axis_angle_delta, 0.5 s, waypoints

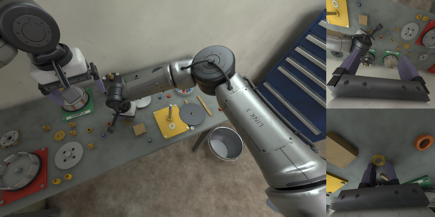R 566 -4 13, 6 -4 -100, 52 85 0, 27. L 522 78 295, 0 0 -100, 0 100 0, 94. Base. Head -24 59. Camera 222 -28 585, 47 -21 -85, -41 -91 0

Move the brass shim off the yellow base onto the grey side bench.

right position: -0.1 0.0 -0.1; rotation: -0.98 0.10 0.15 0.2; gripper: 4.2
left position: 0.0 0.0 0.0
base: 0.0 0.0 0.0
